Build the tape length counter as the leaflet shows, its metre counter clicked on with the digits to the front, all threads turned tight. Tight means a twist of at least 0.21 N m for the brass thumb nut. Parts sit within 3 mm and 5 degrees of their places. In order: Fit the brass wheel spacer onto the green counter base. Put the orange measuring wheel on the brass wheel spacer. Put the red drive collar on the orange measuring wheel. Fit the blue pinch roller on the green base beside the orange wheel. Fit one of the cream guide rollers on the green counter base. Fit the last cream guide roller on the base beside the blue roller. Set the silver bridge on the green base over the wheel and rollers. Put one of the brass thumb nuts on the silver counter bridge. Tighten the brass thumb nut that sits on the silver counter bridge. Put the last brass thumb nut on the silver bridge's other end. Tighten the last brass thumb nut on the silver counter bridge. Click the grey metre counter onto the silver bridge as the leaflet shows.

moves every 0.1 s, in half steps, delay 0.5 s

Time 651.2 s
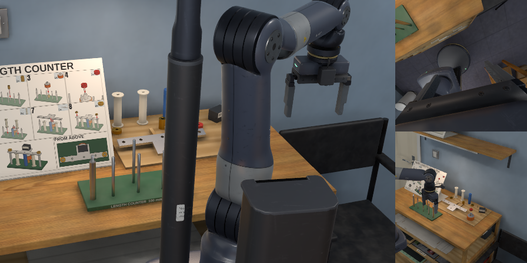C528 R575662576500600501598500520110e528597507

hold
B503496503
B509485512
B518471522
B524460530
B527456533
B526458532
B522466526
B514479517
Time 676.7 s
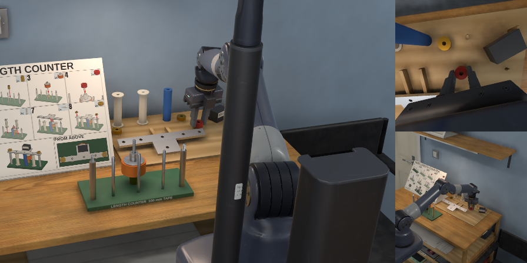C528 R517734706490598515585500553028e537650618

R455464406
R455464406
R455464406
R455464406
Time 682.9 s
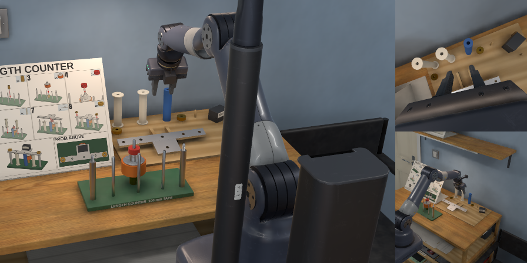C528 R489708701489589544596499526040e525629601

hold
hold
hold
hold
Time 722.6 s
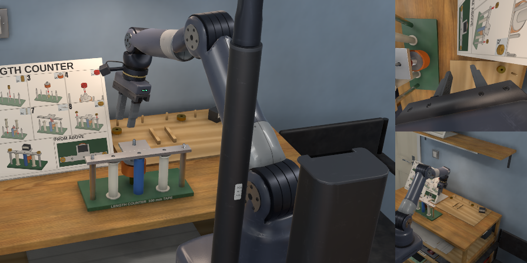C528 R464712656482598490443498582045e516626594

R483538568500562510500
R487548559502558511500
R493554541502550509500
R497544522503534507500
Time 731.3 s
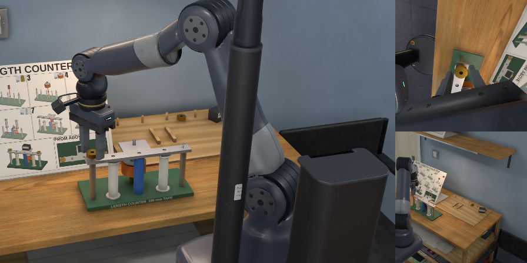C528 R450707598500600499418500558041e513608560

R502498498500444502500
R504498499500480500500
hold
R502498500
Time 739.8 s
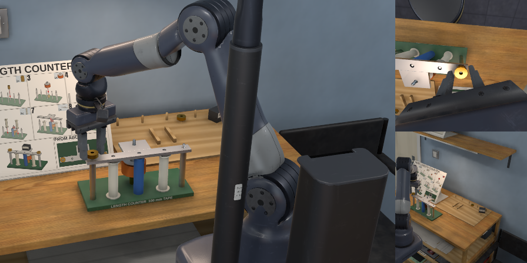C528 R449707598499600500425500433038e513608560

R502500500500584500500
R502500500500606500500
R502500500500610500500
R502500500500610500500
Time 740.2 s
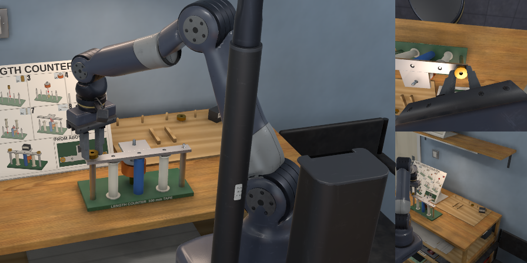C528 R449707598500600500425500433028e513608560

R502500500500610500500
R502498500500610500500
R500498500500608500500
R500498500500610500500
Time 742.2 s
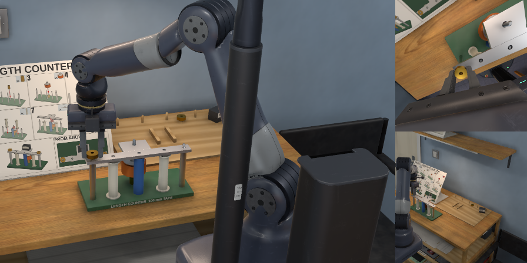C528 R450708598500600500600500506028e513608560

R502498500500612500500
R502498500500610500500
R502498500500604500500
R502498500500570500500
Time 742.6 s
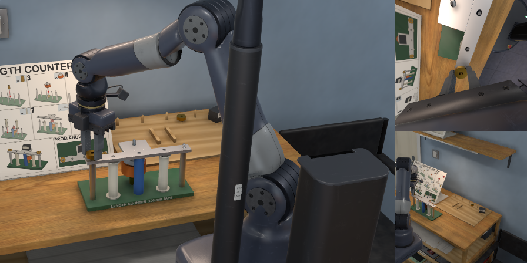C528 R449708598499600500573501431028e513608560

R502498500500528500500
hold
hold
R502498500500500500510
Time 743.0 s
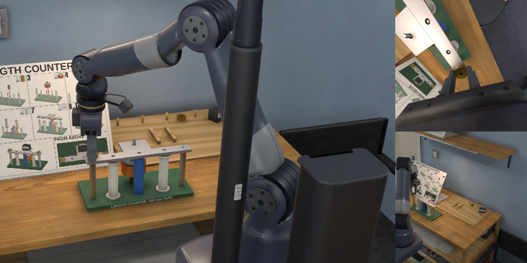C528 R449708598499600500499500400028e513608560

hold
hold
hold
R504498499500494500500
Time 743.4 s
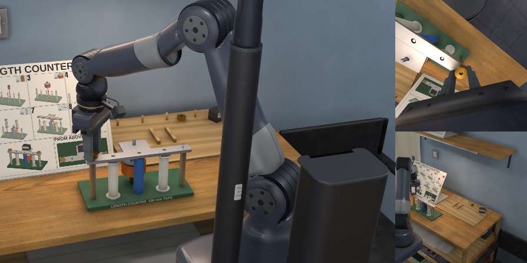C528 R449708598499600500468500405028e513608560

R504498499500458500500
R502498500500418500500
R502498500500398500500
R502498498500392500500
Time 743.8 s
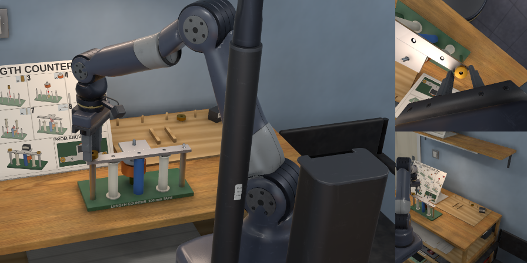C528 R449707598499600500468500405038e513608560

R502498498500392500500
R502500500500392500500
R502500500500392500500
R504498499500392500500
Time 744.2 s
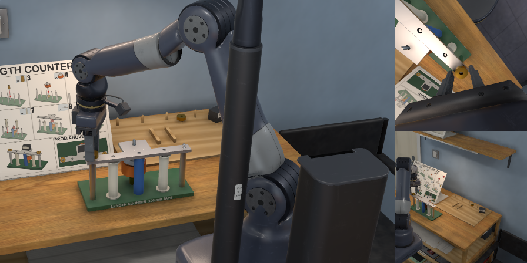C528 R449707598499600500498500400038e513608560

R504498499500390500500
R502498500500392500500
R502498500500392500500
R502498500500392500500
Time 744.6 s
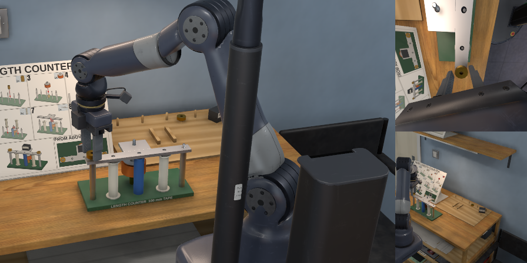C528 R449707598500600500570501429038e513608560

R502498498500392500500
R502500498500394500500
R502500498500392500500
R502498500500394500500
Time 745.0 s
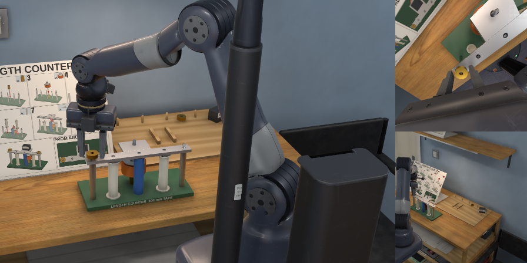C528 R449707598500600500600500502038e513608560

R502498500500390500500
R504498501500390500500
R504498501500390500500
R502498500500390500500
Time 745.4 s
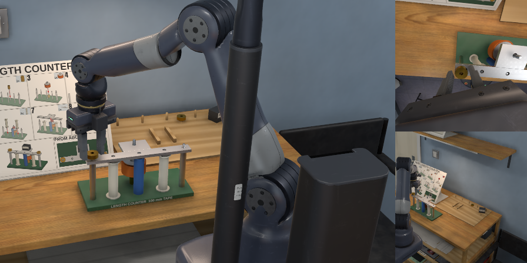C528 R449707598499600501568500574038e513608560

R502498498500392500500
R502500498500394500500
R502500498500394500500
R502498500500390500500
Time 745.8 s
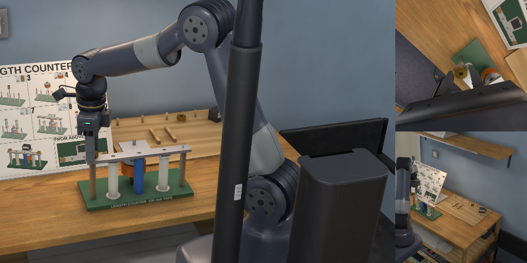C528 R449707598499600500495500600038e513608560

R502498500500392500500
R502498500500398500500
R502498498500432500500
hold
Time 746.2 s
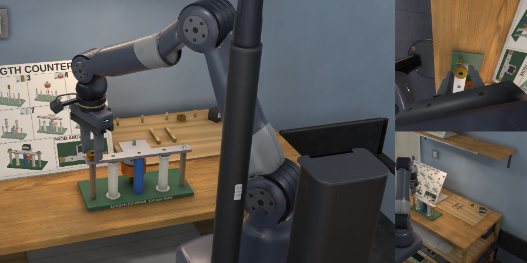C528 R449707598499600500424499565038e513608560

hold
R504500501500500500462
hold
hold
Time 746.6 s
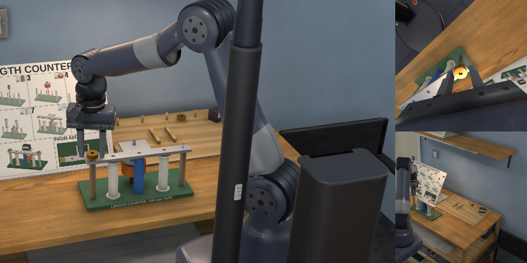C528 R449707598500600500400500491038e513608560

hold
R502498500500506500500
R502498500500540500500
R502498500500582502500
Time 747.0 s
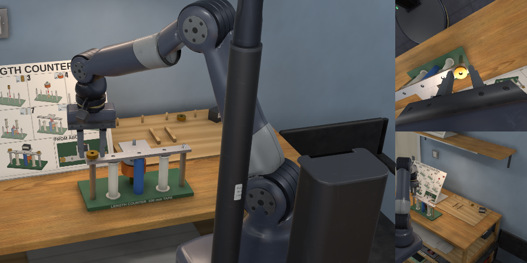C528 R449707598500600500402500480037e513608560

R502498500502604500500
R502498500502608500500
R500498500500610502500
R500498500500608500500
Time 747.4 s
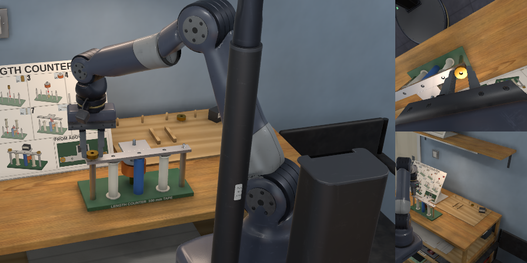C528 R450708598500600500402500481028e513608560

R500498500502608500500
R500498500502608502500
R500498500502606502500
R500498500502608500500
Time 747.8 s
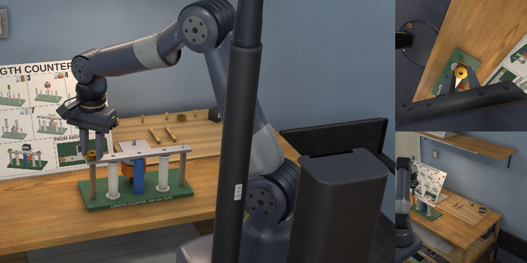C528 R450708598500600500412500548028e513608560

R500498500502608500500
R500498500502608500500
R500496502502610500500
R500496502502608500500
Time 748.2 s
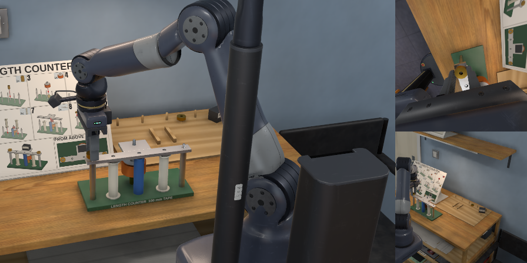C528 R450708598500600500474500596028e513608560

R500496502502608500500
R500496502502608500500
R502496502502608500500
R502496502502610500500
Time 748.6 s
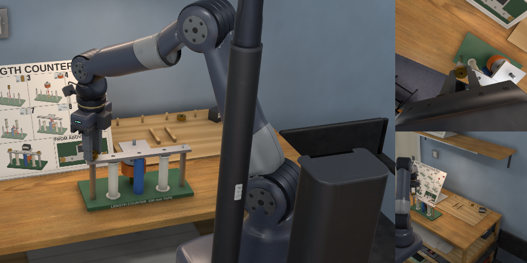C528 R450708598500600500551500586028e513608560

R502496502502608500500
R502496502502610498500
R502496502502608498500
R502496502500608500500
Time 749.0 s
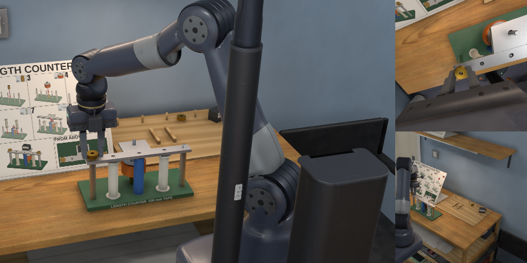C528 R450708598500600499597500523028e513608560

R502496500500608500500
R502496500500610500500
R502496500500608500500
R502496500500604500500
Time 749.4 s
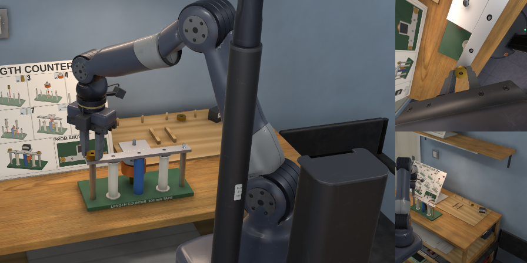C528 R449708598499600500583500445028e513608560

R502496500500568500500
hold
R502496500500504500500
hold
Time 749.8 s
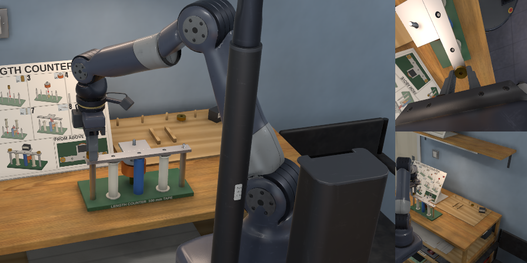C528 R449708598499600500518500402028e513608560

R502496500500500500510
hold
hold
hold
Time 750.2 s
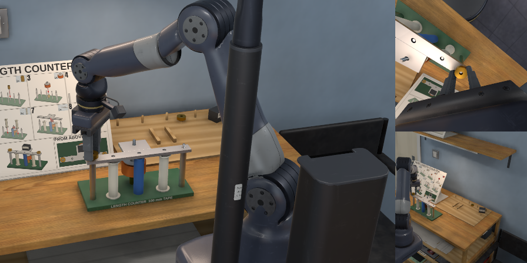C528 R449708598499600500469500405028e513608560

R504500499500496500500
R504500499500460500500
R502498498500418500500
R502498500500398500500
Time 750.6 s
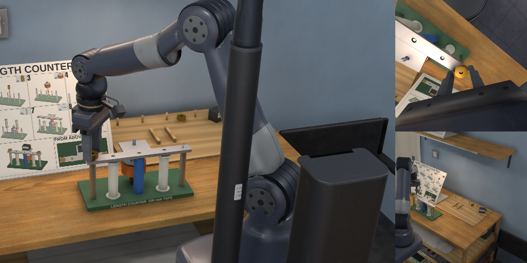C528 R449707598499600500468500405038e513608560

R502498500500392500500
R502498500500392500500
R502498498500392500500
R504500499500392500500
R504500499500390500500
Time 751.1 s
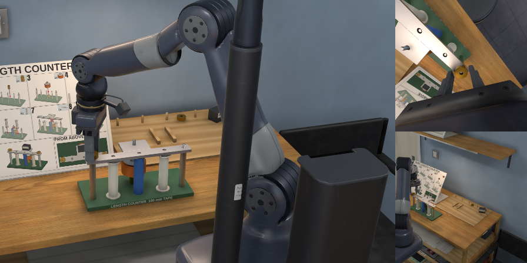C528 R449707598500600500498500400038e513608560

R502498500500392500500
R502498500500392500500
R502498500500392500500
R502498498500394500500
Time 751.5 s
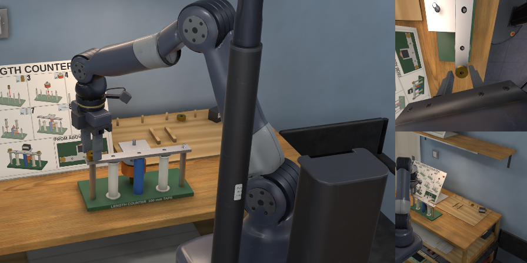C528 R449707598500600500570500429038e513608560

R502498498500392500500
R502498498498392500500
R502498500498394500500
R502500500500390500500
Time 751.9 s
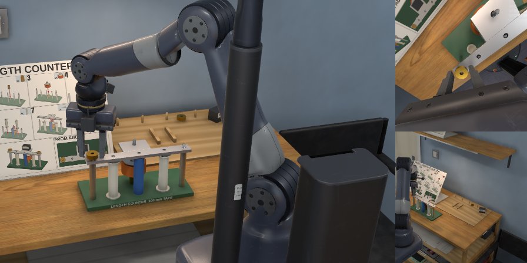C528 R449707598500600501600500503038e513608560

R504500501500392500500
R504498499500392500500
R502498500500392500500
R502498500500392500500
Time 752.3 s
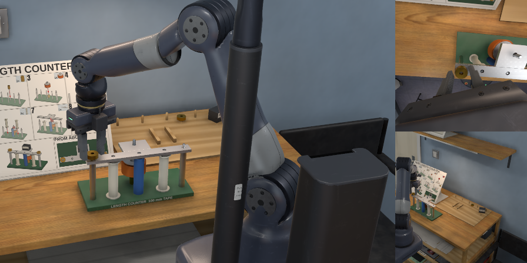C528 R449707598500600500568500573038e513608560

R502498498500394500500
R502498498500394500500
R502498500500392500500
R502498500500392500500
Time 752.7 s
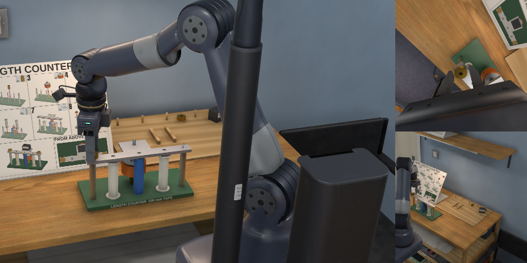C528 R450707598500600500494500600038e513608560

R504500499500392500500
R504500499500396500500
R502498500500432500500
hold
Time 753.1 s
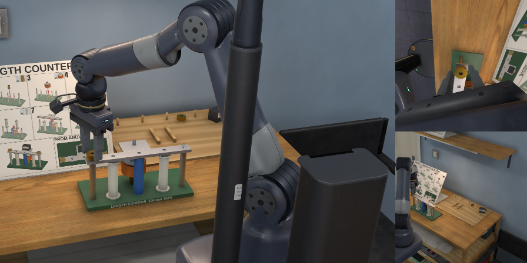C528 R449707598500600500424500565038e513608560

R502498500500496502500
R502498498500500502462
hold
hold
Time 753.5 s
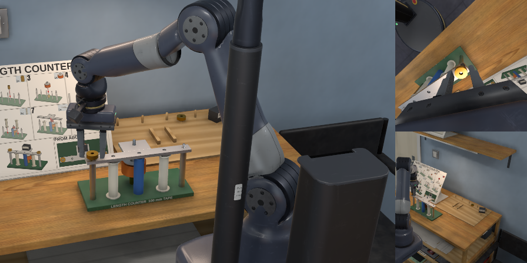C528 R450708598500600501400500492038e513608560

hold
R502500500500506500500
R502500500500540500500
R502500500500582500500
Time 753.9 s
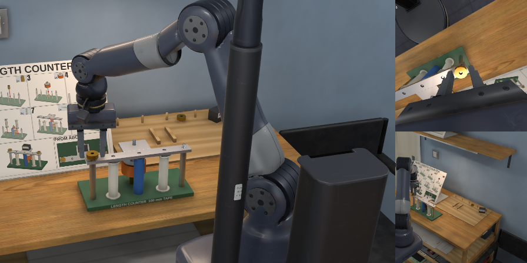C528 R449707598499600500402499480036e513608560

R502500500500604500500
R502500500500608500500
R502498500500608500500
R502498500500608500500
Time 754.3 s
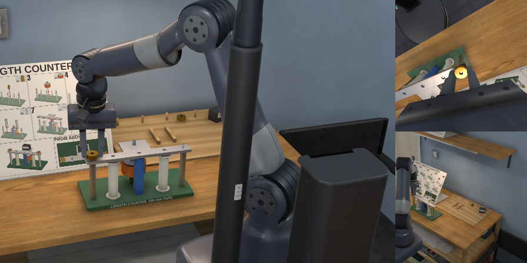C528 R450707598499600500402500481028e513608560

R502498500500608500500
R500498500500608500500
R500498500500608500500
R500498500500610500500
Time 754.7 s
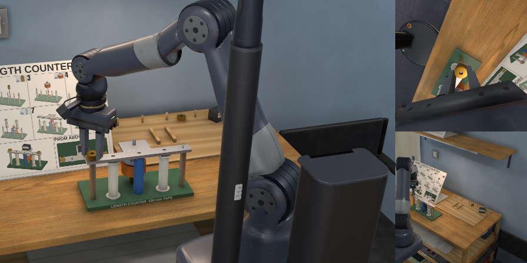C528 R450707598500600500412499548028e513608560

R500498500500608500500
R502498500500608500500
R502498500502608500500
R502498500502610500500
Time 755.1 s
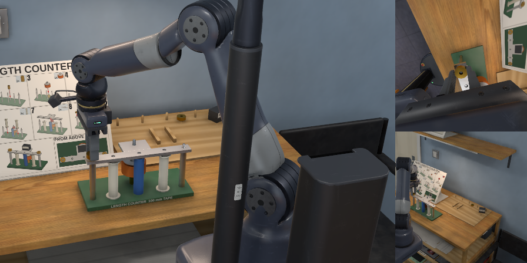C528 R450707598500600500473500596028e513608560

R502498500502610500500
R502498500500608500500
R502498500500608500500
R502498500502608500500
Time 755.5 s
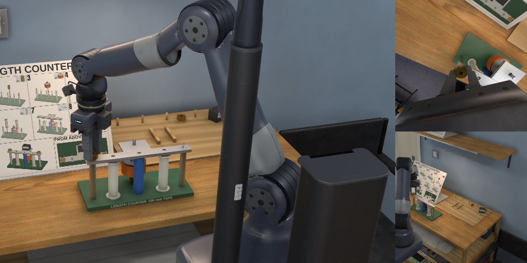C528 R450707598500600500551500586028e513608560

R502498500500608500500
R502498500500608500500
R502498500500608500500
R502498500500608500500
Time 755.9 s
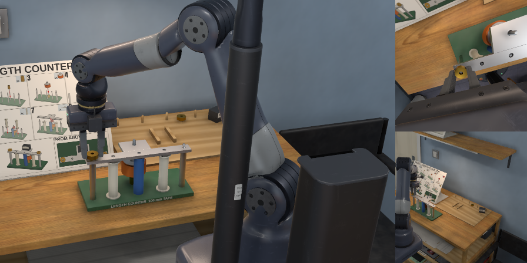C528 R450707598500600500598500522028e513608560

R502498500500608500500
R502498500500608500500
R502498500500608500500
R502498500500604500500
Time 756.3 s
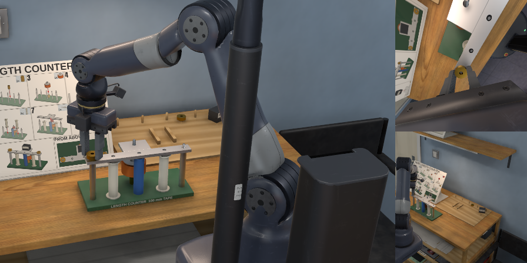C528 R450708598499600500584501445028e513608560

R502498500500566500500
R502498500500526500500
hold
hold
